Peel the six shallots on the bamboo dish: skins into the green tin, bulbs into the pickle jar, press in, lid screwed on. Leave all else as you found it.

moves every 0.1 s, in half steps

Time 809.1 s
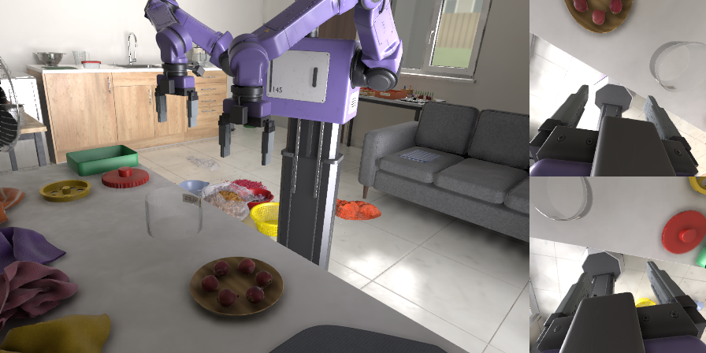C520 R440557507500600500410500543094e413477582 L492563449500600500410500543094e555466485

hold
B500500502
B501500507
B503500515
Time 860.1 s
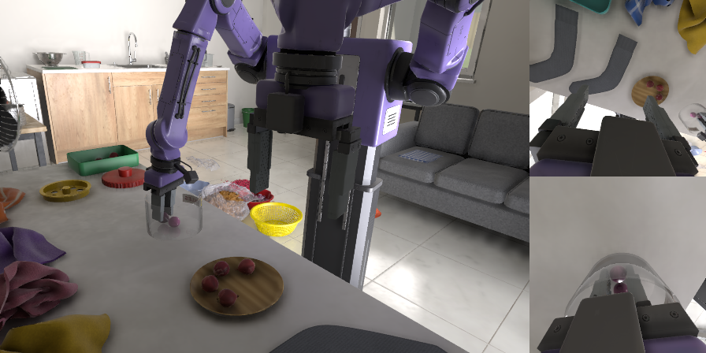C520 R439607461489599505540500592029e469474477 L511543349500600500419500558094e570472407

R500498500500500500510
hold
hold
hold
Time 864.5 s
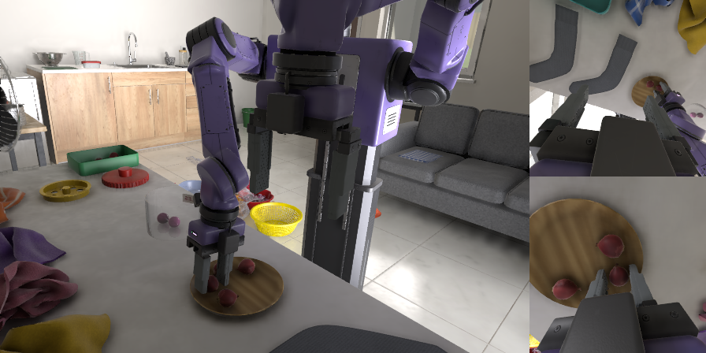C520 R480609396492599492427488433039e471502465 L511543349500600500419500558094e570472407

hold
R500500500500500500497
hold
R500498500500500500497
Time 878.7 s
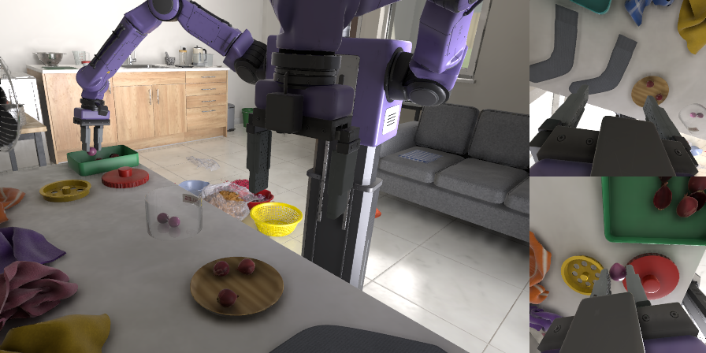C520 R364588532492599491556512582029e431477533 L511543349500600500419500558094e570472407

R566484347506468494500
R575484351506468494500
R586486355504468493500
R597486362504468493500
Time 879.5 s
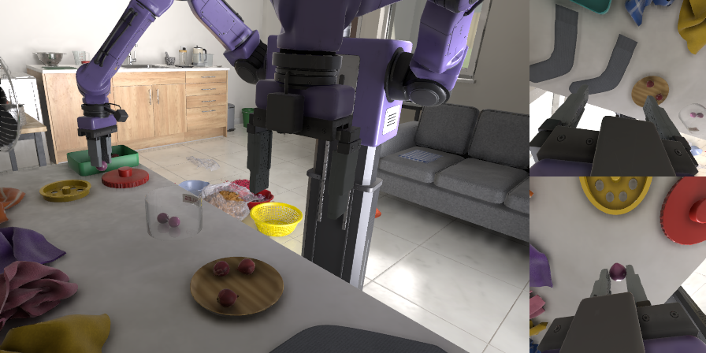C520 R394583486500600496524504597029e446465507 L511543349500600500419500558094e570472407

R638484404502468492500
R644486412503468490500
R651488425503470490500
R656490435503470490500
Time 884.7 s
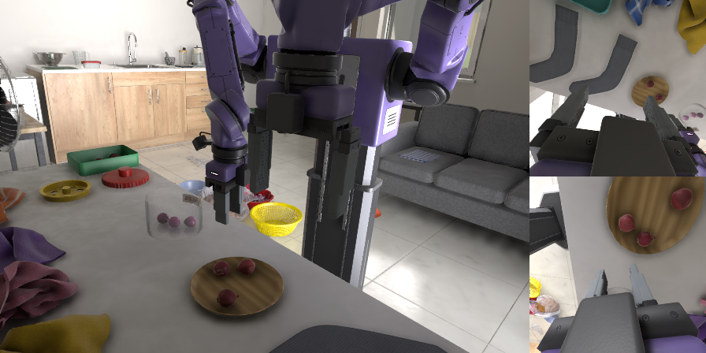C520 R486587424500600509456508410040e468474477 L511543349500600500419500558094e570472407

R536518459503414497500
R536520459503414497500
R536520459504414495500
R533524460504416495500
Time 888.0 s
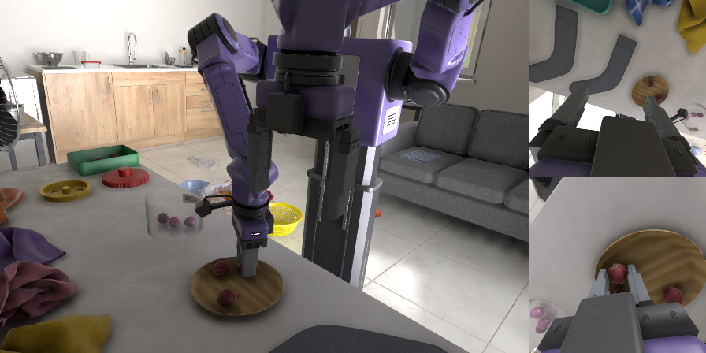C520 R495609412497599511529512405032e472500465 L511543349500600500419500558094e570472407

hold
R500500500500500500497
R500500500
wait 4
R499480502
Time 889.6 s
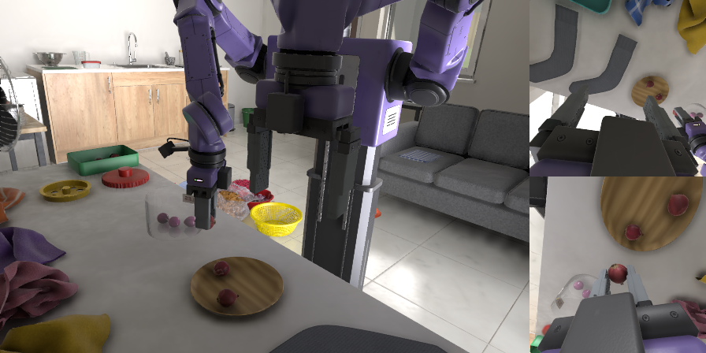C520 R470587421496600508478507403031e460478479 L511543349500600500419500558094e570472407

R352456559493590508500
R357466563493590508500
R362478568493588508500e467468559
R367490572494588506500
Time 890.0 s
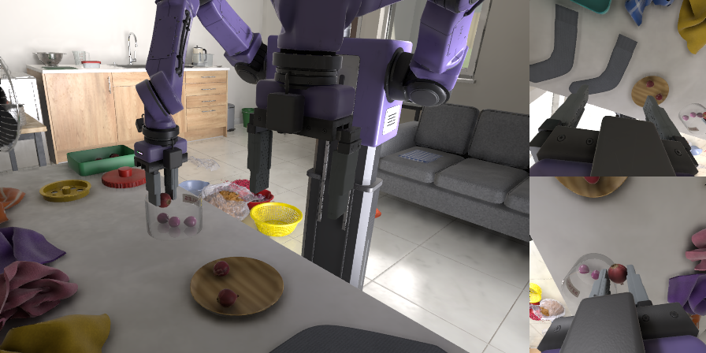C520 R447581431495600506433502426031e454470490 L511543349500600500419500558094e570472407

R370496575494588506500
R375500579492588506500
R379502582492588506500
R383506588492588506500
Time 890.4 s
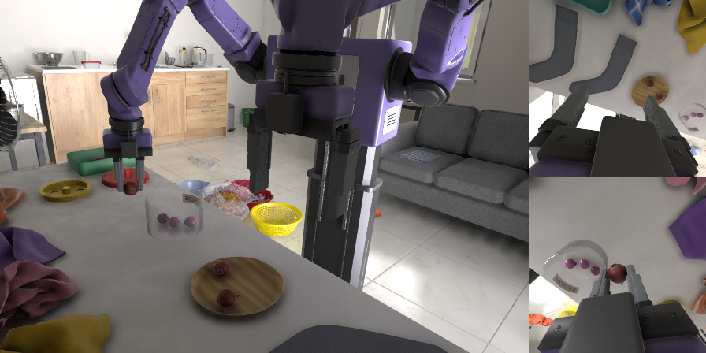C520 R425580443495600504405497468031e450468498 L511543349500600500419500558094e570472407

R390508594492588506500
R394510599493588504500
R396512600491588503500
R397512602491588503500
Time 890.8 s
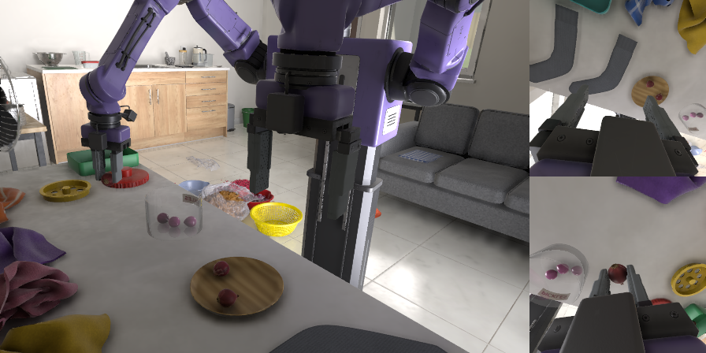C520 R407582459495600502402494518031e446467505 L511543349500600500419500558094e570472407

R399512603491588503500
R404512607491588501500
R409512612491588501500
R412512615491588501500
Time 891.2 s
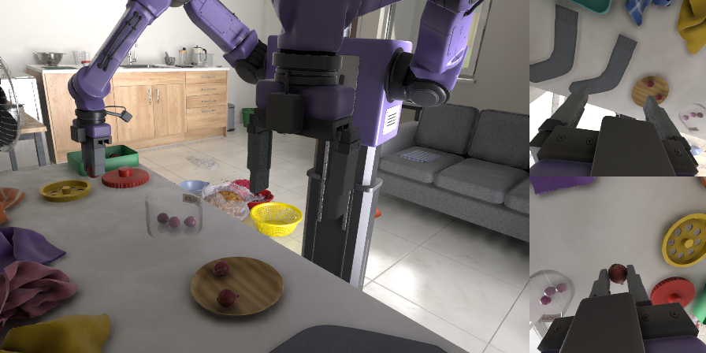C520 R391584476494600499423496564031e441468512 L511543349500600500419500558094e570472407

R417512621491588501500
R420512624492588500500
R423512627490588499500
R426512630490588499500
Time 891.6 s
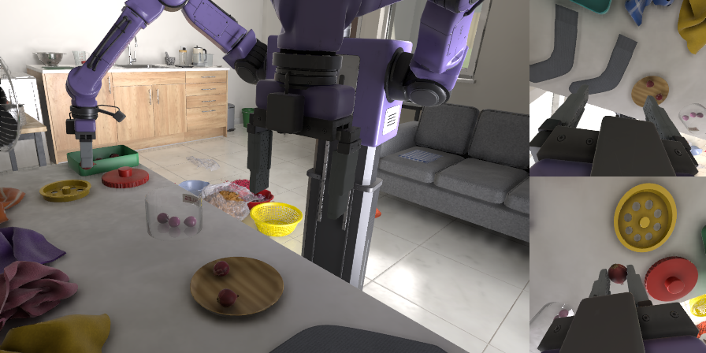C520 R378586497493600497464500593031e436471520 L511543349500600500419500558094e570472407

R432512634490588499500
R437512637490588497500
R439512642490588497500e474532565
R442514647490588497500
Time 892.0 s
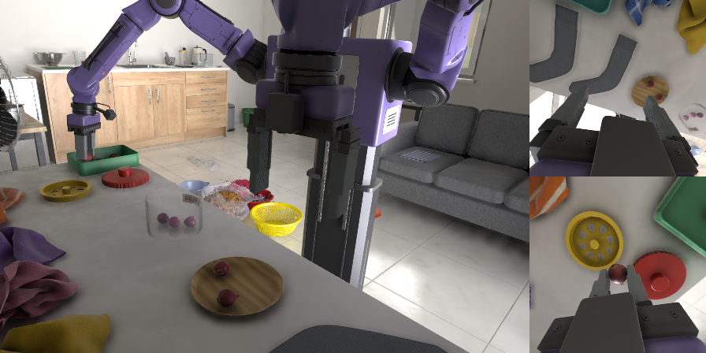C520 R366588519493600495514506599031e431476529 L511543349500600500419500558094e570472407

R445514651490588497500
R449524645490584497500
R454542636490580497500
R463566608492562498500
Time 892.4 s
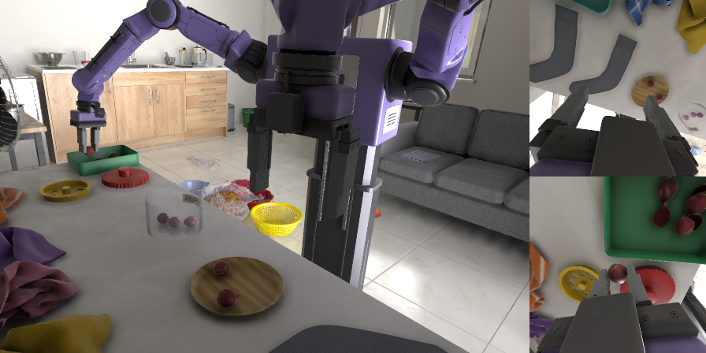C520 R358592543492599492559511580031e427484540 L511543349500600500419500558094e570472407

R475588568494540498500
R489590530
R497576510
R500550500
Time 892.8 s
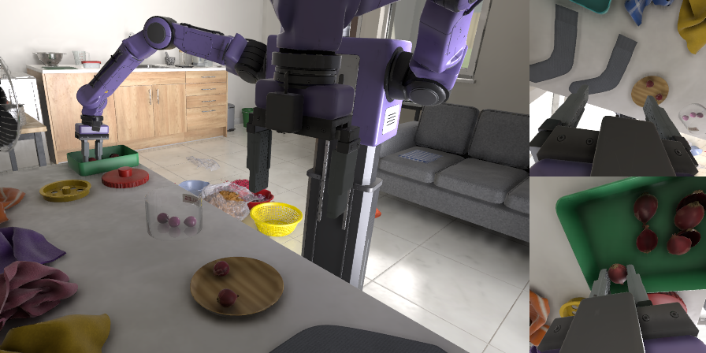C520 R355606552492599491573512567031e423498545 L511543350500600500419500558094e570472407

hold
hold
hold
hold
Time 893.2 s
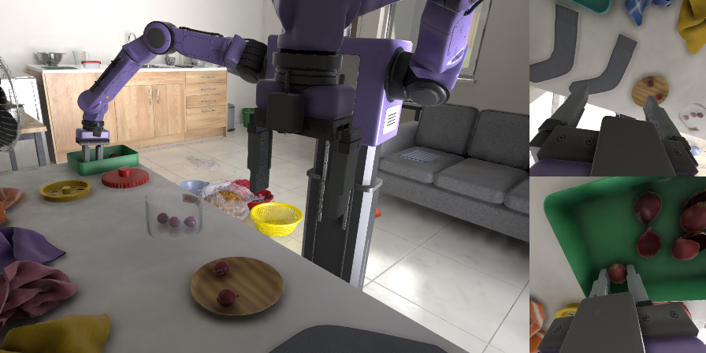C520 R355609552491599491573512568031e423500545 L511543349500600500419500558094e570472407

R500500500500500500505
hold
hold
hold
R502500499503500497500
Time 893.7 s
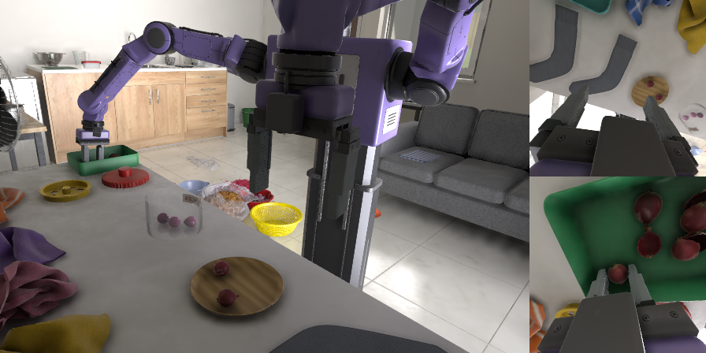C520 R354609552491599491573512568036e423500545 L511543349500600500419500558094e570472407

R500496500519500481500
R499492498535498462500e485568447
R499490498541500456500e484594449
R501494498531500468500
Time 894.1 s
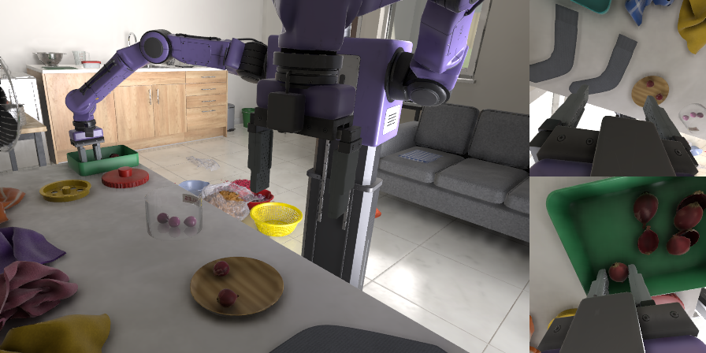C520 R354608551507600505572491569036e421509539 L511543349500600500419500558094e570472407

hold
R503498503506500495500
hold
hold
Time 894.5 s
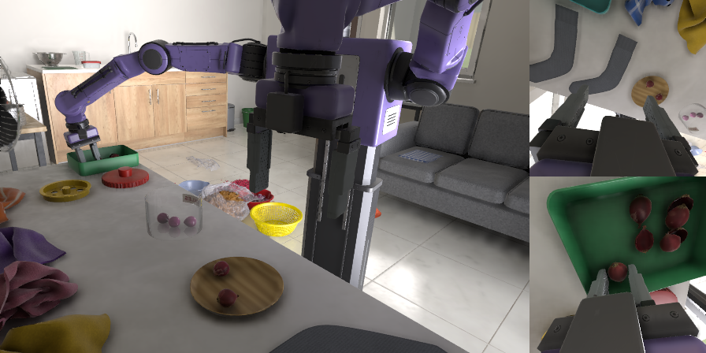C520 R355608552514598513572481567036e420514537 L511543350500600500419500558094e570472407

R501500498500500500497
R500502500500500500496
R500500500
R500500500500500500497
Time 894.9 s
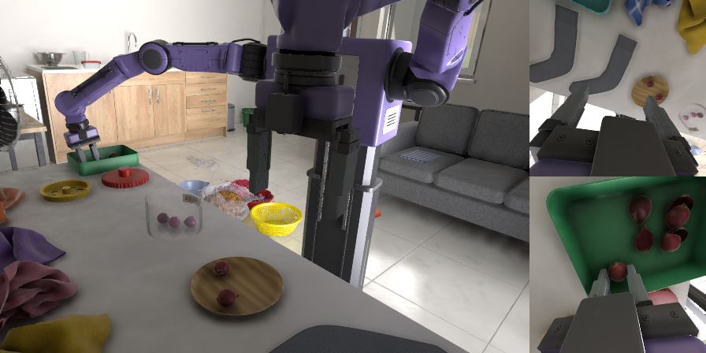C520 R355608552514598513572481567032e420514537 L511543349500600500419500558094e570472407

hold
hold
R500500500
hold
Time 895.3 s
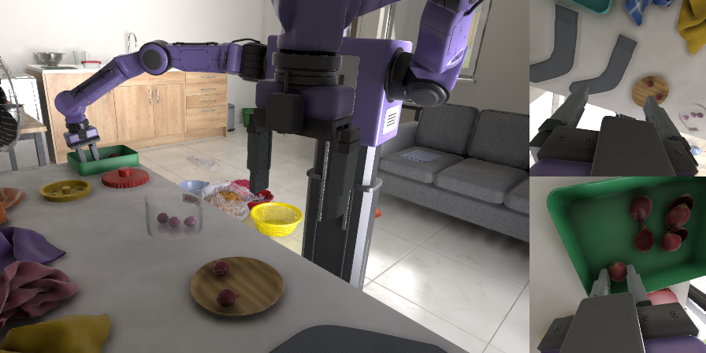C520 R354608552514598513572481567030e420514537 L511543349500600500419500558094e570472407

R502500501500500500496
R502498501500500500509
hold
R500480500
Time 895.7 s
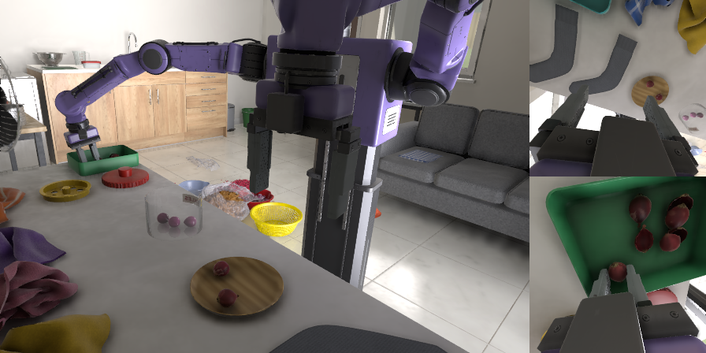C520 R355608552514598513572481567030e420514537 L511543349500600500419500558094e570472407

R501462504
R503454524
R510460549
R513478573500500500500
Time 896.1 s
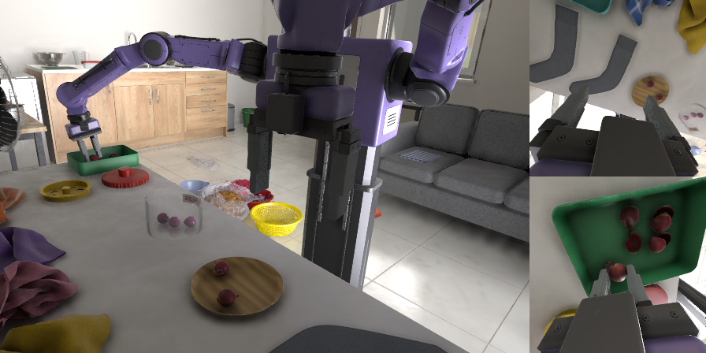C520 R355601556514598513572481567031e421508539 L511543349500600500419500558094e570472407

R513494586
R511520572
R508538550
R503538524
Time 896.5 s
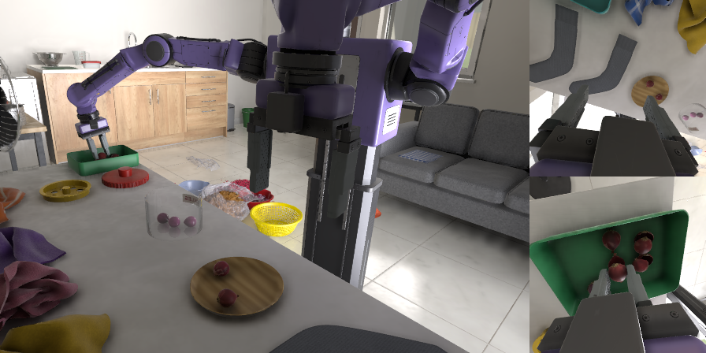C520 R357604567514598513572481567031e421509545 L511543350500600500419500558094e570472407

hold
hold
hold
hold
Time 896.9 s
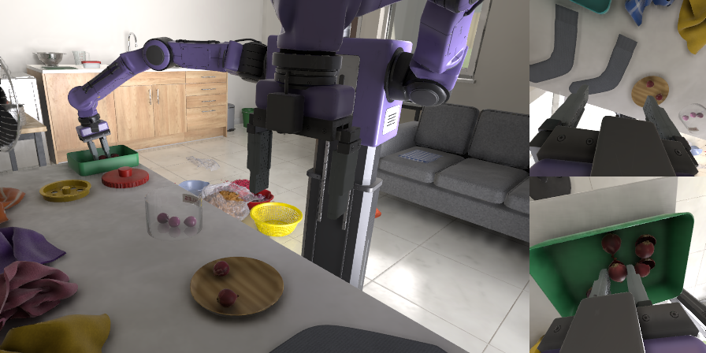C520 R357606568514598513572481567031e421512545 L511543349500600500419500558094e570472407

hold
R502500501500500500510
R502500501500500500506
R501498498
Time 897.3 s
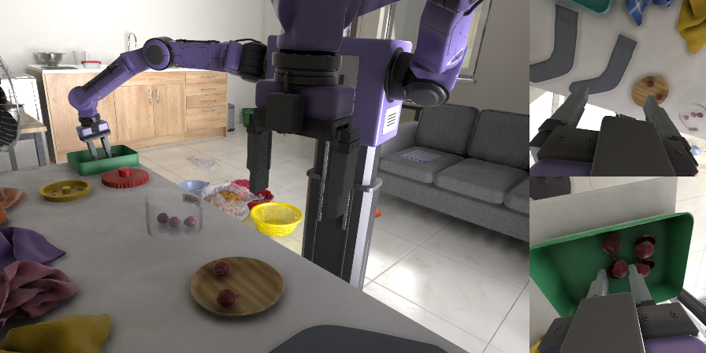C520 R357606568514598513572481567037e421511545 L511543349500600500419500558094e570472407

R496484484
R494470465
R490470436
R489484415
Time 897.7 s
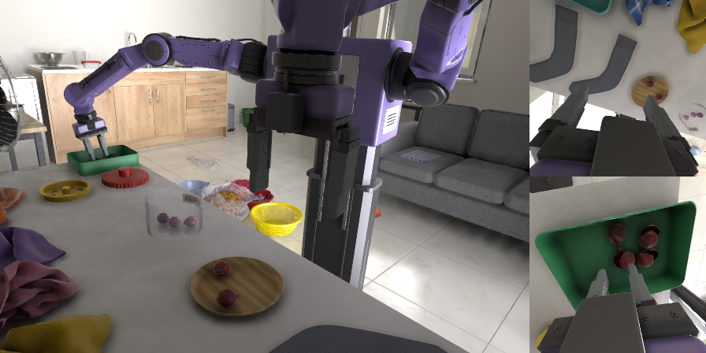C520 R356602562513598513572482567037e421508543 L511543350500600500419500558094e570472407

R489514419
R493540441
R497542470
R499528489
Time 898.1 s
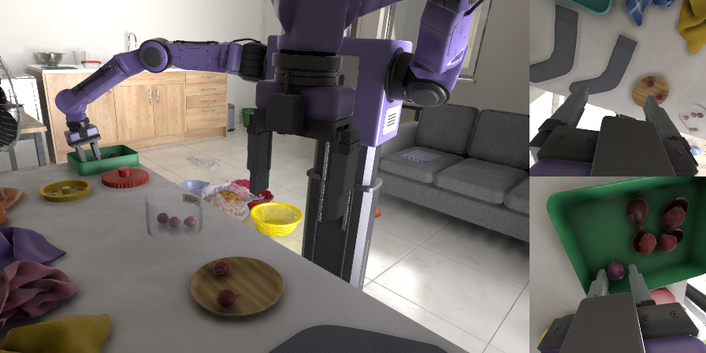C520 R355607552514598513572481567037e420512537 L511543349500600500419500558094e570472407

hold
hold
hold
hold
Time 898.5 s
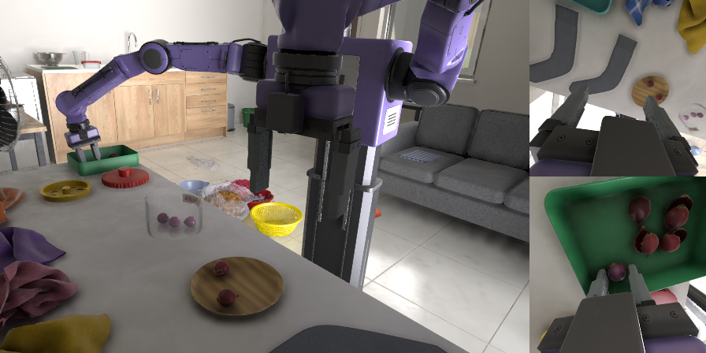C520 R355608552514598513572481567037e420514537 L511543349500600500419500558094e570472407

R500500500500500500497
R500500500500500500496
hold
R500498500500500500497
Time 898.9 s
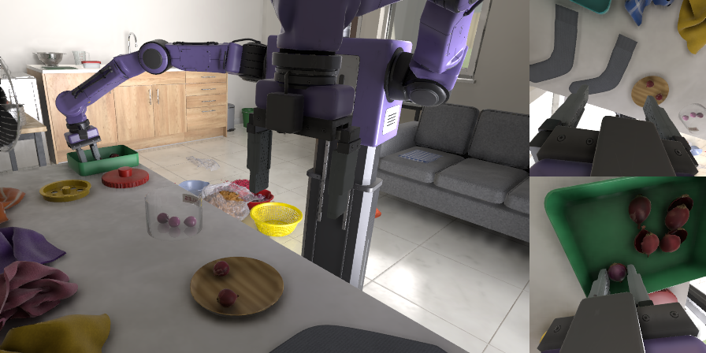C520 R355608552514598513572481567030e420513537 L511543349500600500419500558094e570472407

hold
R500498500500500500497
R500500500
hold
R500500500500500500496
